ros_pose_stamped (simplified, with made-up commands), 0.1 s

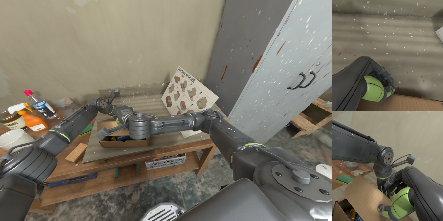R 511 33 265, 43 31 -85, 89 5 46, 38, tips 15 18 124, 21 71 126, 4 71 125, -13 72 121, -27 73 109. L 640 -23 145, -28 -57 -77, -93 -3 36, 4, tips 16 -37 125, 21 -56 126, 4 -56 125, -12 -57 121, -28 -59 109. Base. Head -24 43. Camera 100 -34 659, 67 -30 -68, -41 -91 0
right_pose: {position: {x: 0.5113, y: 0.0328, z: 0.2647}, orientation: {x: 0.636, y: 0.721, z: 0.269, w: 0.059}}
right_gripper: {position: 0.0379}
right_thumb: {thumb_x: 0.0145, thumb_y: 0.0185, thumb_z: 0.1245}
right_index: {index_x: 0.0209, index_y: 0.0714, index_z: 0.1255}
right_middle: {middle_x: 0.0038, middle_y: 0.0714, middle_z: 0.1254}
right_ring: {ring_x: -0.0128, ring_y: 0.0717, ring_z: 0.1215}
right_little: {little_x: -0.0273, little_y: 0.0733, little_z: 0.1090}
left_pose: {position: {x: 0.6398, y: -0.0225, z: 0.1450}, orientation: {x: 0.713, y: -0.614, z: 0.084, w: 0.327}}
left_gripper: {position: 0.0041}
left_thumb: {thumb_x: 0.0156, thumb_y: -0.0374, thumb_z: 0.1246}
left_index: {index_x: 0.0206, index_y: -0.0564, index_z: 0.1259}
left_middle: {middle_x: 0.0043, middle_y: -0.0565, middle_z: 0.1251}
left_ring: {ring_x: -0.0122, ring_y: -0.0572, ring_z: 0.1213}
left_little: {little_x: -0.0277, little_y: -0.0591, little_z: 0.1090}
base: {forward: 0.0000, left: 0.0000, turn_left: 0.000}
head: {pan: -0.418, tilt: 0.749}

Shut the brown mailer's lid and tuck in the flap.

right_pose: {position: {x: 0.5117, y: 0.0314, z: 0.2522}, orientation: {x: 0.655, y: 0.687, z: 0.288, w: 0.127}}
right_gripper: {position: 0.0356}
right_thumb: {thumb_x: 0.0143, thumb_y: 0.0192, thumb_z: 0.1245}
right_index: {index_x: 0.0209, index_y: 0.0707, index_z: 0.1255}
right_middle: {middle_x: 0.0038, middle_y: 0.0707, middle_z: 0.1254}
right_ring: {ring_x: -0.0128, ring_y: 0.0710, ring_z: 0.1215}
right_little: {little_x: -0.0274, little_y: 0.0729, little_z: 0.1090}
left_pose: {position: {x: 0.6400, y: -0.0225, z: 0.1451}, orientation: {x: 0.713, y: -0.614, z: 0.084, w: 0.327}}
left_gripper: {position: 0.0042}
left_thumb: {thumb_x: 0.0155, thumb_y: -0.0371, thumb_z: 0.1246}
left_index: {index_x: 0.0205, index_y: -0.0563, index_z: 0.1259}
left_middle: {middle_x: 0.0043, middle_y: -0.0568, middle_z: 0.1253}
left_ring: {ring_x: -0.0122, ring_y: -0.0571, ring_z: 0.1213}
left_little: {little_x: -0.0278, little_y: -0.0593, little_z: 0.1090}
base: {forward: 0.0001, left: 0.0000, turn_left: 0.000}
